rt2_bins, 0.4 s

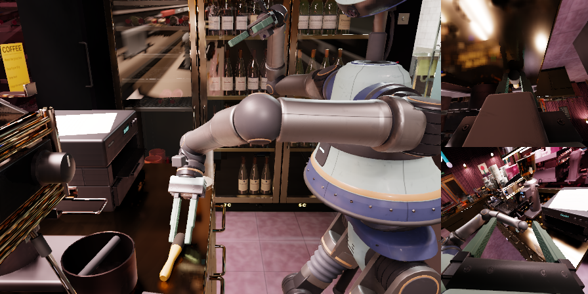R 337 -179 1330, 54 80 -25, 68 -60 -42, 80. L 501 186 918, 12 68 -72, -98 18 1, 24. Camera 419 807 1361, -1 -94 -35, -100 2 -1

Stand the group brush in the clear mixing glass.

0 128 128 128 128 128 128 0 129 124 161 123 109 125 250
